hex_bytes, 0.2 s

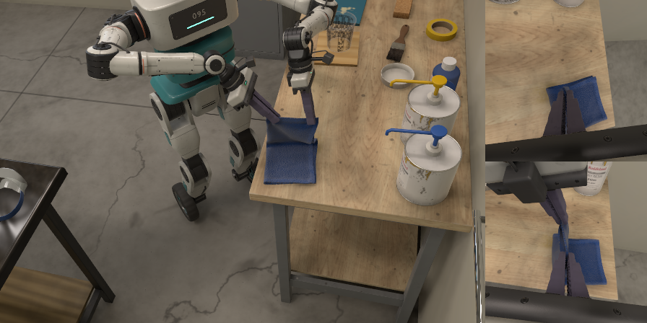R -8 1087 1059, 62 77 -15, -23 0 -97, 5. L 103 1102 1056, 14 94 -32, -22 -28 -93, 4. Camera 2144, -8 77 63, 100 10 0

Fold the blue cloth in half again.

81F8257F0800800800FFF80A8347DC800800800FE6
